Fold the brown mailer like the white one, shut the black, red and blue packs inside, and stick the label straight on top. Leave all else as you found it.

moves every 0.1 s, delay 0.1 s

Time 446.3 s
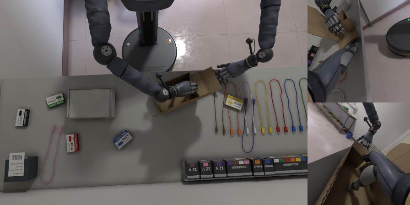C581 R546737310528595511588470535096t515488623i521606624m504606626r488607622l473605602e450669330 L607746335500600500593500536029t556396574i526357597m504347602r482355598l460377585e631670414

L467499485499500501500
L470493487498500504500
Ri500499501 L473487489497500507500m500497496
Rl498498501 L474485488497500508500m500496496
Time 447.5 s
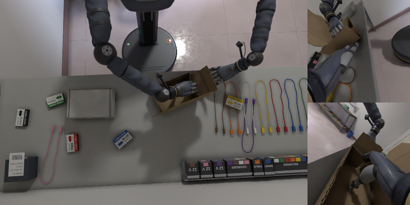C581 R548732311528595511589470535086t515499624i521603625m504596626r488597622l472602603e450665329 L601743332493600497593508536029t556396574i526357597m504347602r482355598l460377585e630671413

R481468493494501506500m500489500r500489500 L533492514497500507500
R466482487491501509500m500488500r500489500 L526488512497500509500
R460495483489501511500t500501498m500488500r500489500 L518485507496500510500m500501500
R459507482488501512500t500508499m500495500r500496500 L509486503496500511500m500501500
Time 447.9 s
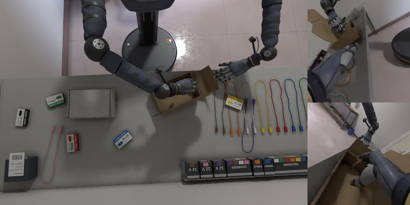C581 R538724307518598501592483536076t515504625i521605624m504584625r488586622l473602604e443649328 L611739337482598493591520536028t556396574i526357597m504350606r482355598l460377585e631668417

R462517484489501511500t500511500m500495500r500495500 L503487500496500511500m500496495
R475532491493500507500t500505500i499491502m500498500r500503500l499499501e492509499 L496488498496500511500
R489542496497500504500t501519498i499480503m500492499r500501500l500498501e500528498 L491488497496500511500
R497540498t500502500i500489501m500499500r500497500l500493503e505528499 L488489496496500511500e500500498
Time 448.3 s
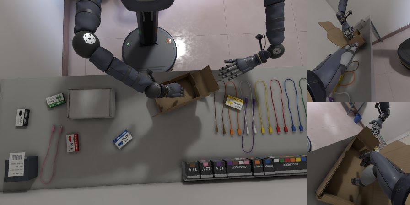C581 R525733301506599488593499537061t515513625i521601625m504578625r488582622l472601604e440651328 L611733336466593487587537534027t556396574i526357597m504350607r482355598l460377585e631668418

R500529499t500501500i500490499l500492504 L488490495496500511500
R501515501t499494501i500494499 L493493497497500507500
Ri500489500l500491503 Lm500501500
Rt501510499i500494501m500497500l500487502 Lm500497496
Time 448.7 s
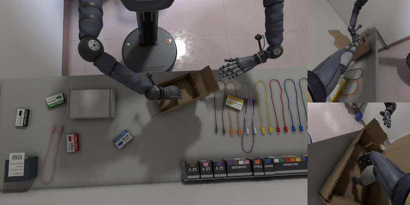C581 R525741301506599487593499536050t514518624i520588625m504577625r488579622l472593608e441655328 L606728335455587482581549532028t556396574i526357597m504350606r482355598l460377585e631668417

Rt503525494i500487500m500493498
Rt504535490i500483499m500491498
R497511499t502521494m500495499
Rt499478504i501491500m500507501 L500501498
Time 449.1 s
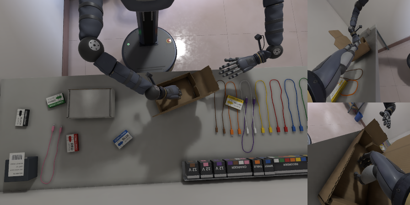C581 R526741301507599488593498536016t517546617i520584625m504569624r488578622l472581610e441656328 L607729335455587482581549532028t556396574i526357597m504350606r482355598l460377585e631669417

Ri502491500 L500501497
Ri502490500m500507501
Rt499487502i501488500
R500501499500500500500t499488502i501487500
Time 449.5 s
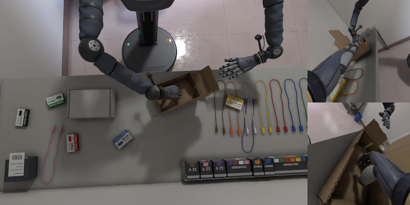C581 R526741301507599488593498536042t515524623i521584625m504578625r488578622l472581610e441656328 L607729335455587482581549532028t556396574i526357597m504350606r482355598l460377585e631669417

Rt499488502i501486500
Rt500490501i500494499
Ri500503500
Ri499506500
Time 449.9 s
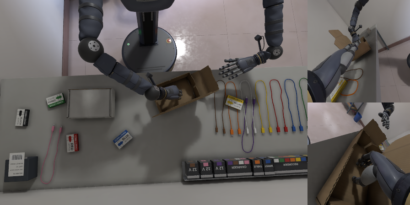C581 R526741301507599488593497536045t514515624i521572625m504578625r488578622l472581610e440656328 L606729334455587482581549532028t556396574i526357597m504350606r482355598l460377585e631669417

Rt501494500
Rt501496500i500503500
hold
R498504499t501498500
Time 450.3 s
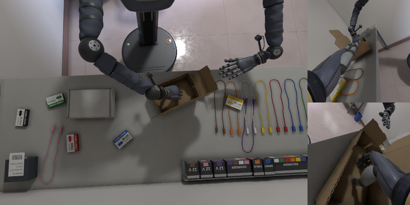C581 R526741301507599488593498536051t514512624i521577625m504578625r488578622l472581610e441655328 L607729334455587482581549532028t556396574i526357597m504350606r482355598l460377585e631669417

R496508500500500501500t502500500
R496509500
R500500499500500500500t502501500
Rt503501501
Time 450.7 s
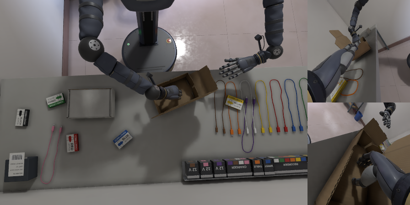C581 R526741300506599487593499536051t514513624i521578625m504578625r488578622l472581610e441655328 L607729335455587482581549532028t556396574i526357597m504350606r482355598l460377585e631669417

Rt502502501
Rt500503500
R500501501t499503500
R500502501t499504499
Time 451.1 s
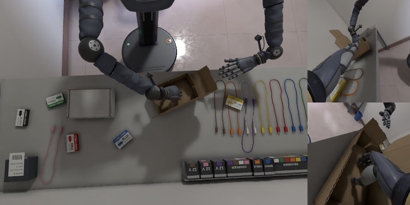C581 R526741300506599487593499536049t516513625i521578625m504578625r488578622l472581610e441655328 L607729334455587482581549532028t556396574i526357597m504350606r482355598l460377585e631669417

R498507501500499500500
R496511501500499501500
Rt500505500
hold
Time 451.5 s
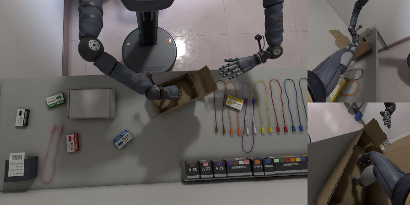C581 R525741300506599487593499536049t514515624i520579625m504578625r488578622l472581610e441655328 L606729335455587482581549532028t556396574i526357597m504350606r482355598l460377585e631669417

hold
R498511501t501504500i501498501
hold
Rt502504500i501497501 Lt512510505i499505506
Lt523536522i497514514m500509507r501506507l501502502
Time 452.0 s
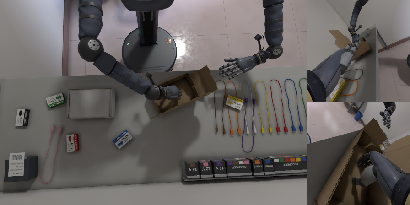C581 R525741300507599487593498536048t514515624i520579625m504578625r488578622l472581610e440655328 L606729335455587482581549532029t558398575i526358598m504350606r482355598l460377585e631669417

Lt512565540i496529523m500526516r503513512l504506506
Lt476587544i496530520m500539516r504525518l508512512
Ri502496500 Lt444583530m500531510r504525516l510515513
Lt449551512i499512505r502517509l507511509
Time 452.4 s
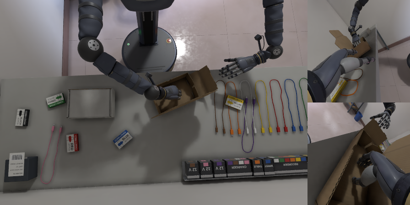C581 R525741300507599487593498536048t514515624i521579625m504578625r488578622l472581610e440655328 L606729335455587482581549532089t538494626i522391623m504389625r487382618l469391598e631669417

Rt503504500 Lt471529499m500506501r501515506l503504504
Ll501503502
Rt502505500 Lt493506498
Ri501495500 Lt494502499
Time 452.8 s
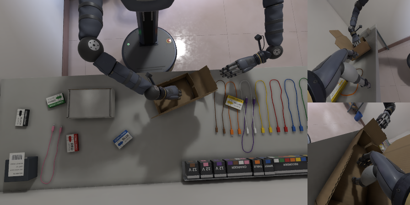C581 R525741300507599487593498536048t515515624i521579625m504578625r488578622l472581610e440655328 L606729335455587482581549532096t518512623i521394624m504393626r487393622l472398603e631669417

hold
hold
Ll500497498
Rt503505500
Ri501494500
Rt503506500
hold
hold
hold
Ri501493500
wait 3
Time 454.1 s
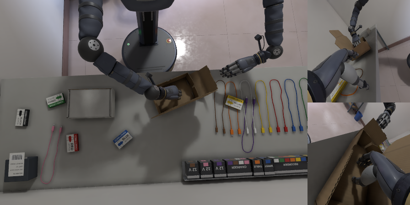C581 R525741300507599487593499536045t516518624i521578626m504578625r488578622l472581610e440655328 L607729335455587482581549532096t515512623i521394624m504393626r487393622l473399604e631669417

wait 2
Rt501503500
hold
Rt500501500
Ri501494499
hold
Rt499500500
hold
Rt500499500
Ri501496500
Rt500498500
Ri501497500
hold
Rt499498501
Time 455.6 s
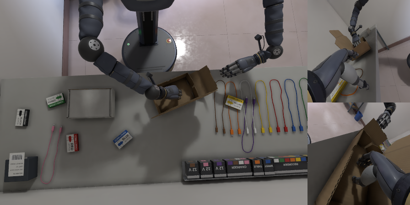C581 R526741301506599487593499536044t515518624i521576625m504578625r488578622l472581610e441655328 L607729335455587482581549532096t515512623i521394624m504393626r487393622l473398604e631669417

Ri501498501
Rt499497501
Ri501498501
Ri501499500
Rt499496500i501500500
hold
Rt499495500i501500500
Rt499495501i501501501
Rt499494501
hold
Ri501502500
Rt499493500
Ri501503500
Rt498492500
Ri501503501
hold
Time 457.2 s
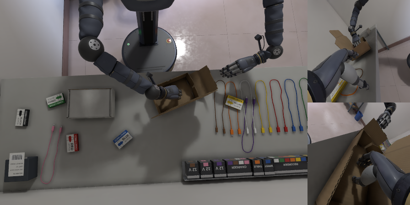C581 R526741301506599487593499536045t515517624i521576625m504578625r488578622l472581610e441655328 L607729335455587482581549532096t515512623i521394624m504393626r487393622l473398603e631669417

Rt499492500i502504501
hold
hold
Rt501497501
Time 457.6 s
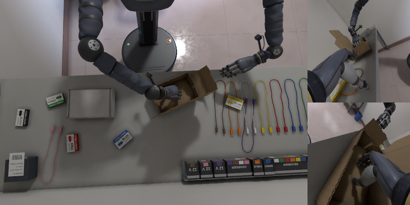C581 R525741300507599487593498536051t514512624i521577625m504578625r488578622l472581610e440656328 L606729335455587482581549532096t515512623i521394624m504393626r487393622l472397603e631669417

Rt501499501
Rt501500501i501504501
hold
Rt502501500
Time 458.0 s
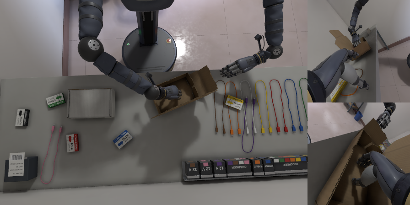C581 R525741300506599487593499536050t514513625i521578625m504578625r488578622l472581610e440655328 L606729335455587482581549532096t515512623i521394624m504393626r487393622l472397603e631669417

hold
Rt502501500 L500501498
Rt502502500
Rt503502500
Rt503503500
hold
Rt503504500i500502501
R499511501 L499501498t500488502i500512502m500507500r500507500l500506503
R499509501t504505500 L496501496t500483502i500517502m500513500r500512500l500510505
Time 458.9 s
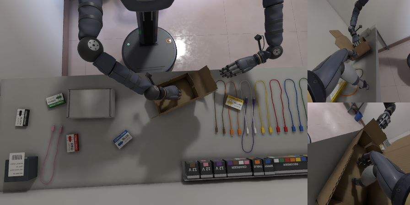C581 R525741300507599487593498536050t514514624i521578625m504578625r488578622l472581610e440655328 L606729335455587482581549532096t515512623i521394624m504393626r487393622l472397603e631669417

R499507501 L494501493500499501500t500484501i500515501r500511500l500510505
R499505501 L493500492t500489500i500511500m500511500r500511500l500511503
R499503501t503504500 L493500492t500496500i500504500m500511500r500512500l500504501
R499501500i501501500 L493500493499500501500t500495500i500505500m500511500r500510500l500505501
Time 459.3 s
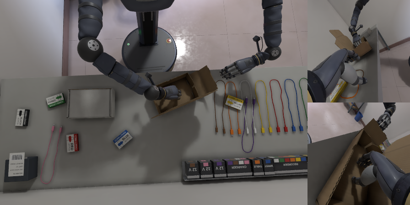C581 R525741300506599487593499537047t516517625i521579626m504578625r488578622l472581610e440655328 L604729332454587482581549533068t515494625i521413626m504408626r487408622l473412609e631670416

R499500500t501501500 L493500494t500491500m500500499
R498499499500499501500t498498500i501499500 L493500494500499501500t499500500i500501500m500502500r500501500
R496498498500498501500 L492499493500499501500t500495500i500504500m500504500r500501500l500501500
R496499497i500498500 L492499493t501483498i499511499m500510499
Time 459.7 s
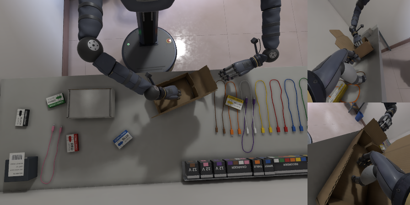C581 R524740300505599488593500538046t516517625i522579626m504578625r488578622l472581610e440655327 L600729329453586481580551533058t515489625i521417626m504415626r487416622l472414610e630672414

R496500497499498500500t499498500 L493499494499500501500t500500499i500501500m500501500
R497502498t499499500i499499499 L493500494t500505500i500497500m500498500
R498503499500499500500 L492500494499499501500
R499504500 L492500493
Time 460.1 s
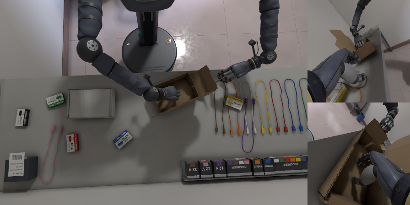C581 R523741299506599487592500540047t515516625i521578625m504578625r488578622l472581610e439655328 L597728327452586480579552533053t515487624i521419625m504417625r487416622l472415609e630673413

R499505500 L493500494500499501500
R499506499 L493500493
R499508499 L492500493500500501500
R499510499i500499501 L492500493499500501500
